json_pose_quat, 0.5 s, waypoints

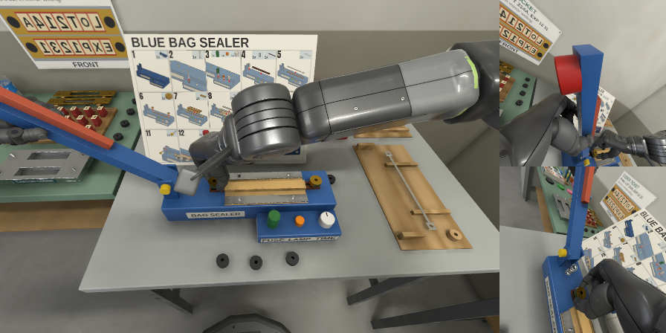R 424 45 92, 0 0 -100, 73 69 0, 8, tips 15 31 124, 15 64 125, 7 44 64, -10 41 57, -22 41 51. L 432 269 243, -3 -99 -17, -100 3 0, 16, tips 15 -25 124, 15 -66 126, 6 -45 62, -10 -43 55, -22 -41 51. Base. Head -4 40. Camera 167 -4 445, 63 -6 -77, -7 -100 1
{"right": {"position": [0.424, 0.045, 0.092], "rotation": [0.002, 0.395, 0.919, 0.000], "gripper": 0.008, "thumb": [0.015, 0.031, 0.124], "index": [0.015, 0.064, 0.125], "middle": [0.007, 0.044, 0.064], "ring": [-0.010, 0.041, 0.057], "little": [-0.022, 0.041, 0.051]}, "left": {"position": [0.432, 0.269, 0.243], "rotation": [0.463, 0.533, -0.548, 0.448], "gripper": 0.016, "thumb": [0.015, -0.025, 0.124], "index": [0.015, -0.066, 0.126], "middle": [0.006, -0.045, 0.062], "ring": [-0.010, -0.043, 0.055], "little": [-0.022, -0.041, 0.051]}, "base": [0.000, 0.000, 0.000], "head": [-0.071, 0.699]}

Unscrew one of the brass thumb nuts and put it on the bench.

{"right": {"position": [0.425, 0.045, 0.096], "rotation": [-0.002, 0.355, 0.935, 0.002], "gripper": 0.000, "thumb": [0.016, 0.042, 0.121], "index": [0.017, 0.053, 0.123], "middle": [0.007, 0.045, 0.063], "ring": [-0.010, 0.044, 0.055], "little": [-0.021, 0.041, 0.051]}, "left": {"position": [0.432, 0.270, 0.243], "gripper": 0.001, "thumb": [0.017, -0.040, 0.121], "index": [0.017, -0.051, 0.122], "little": [-0.021, -0.041, 0.051]}}
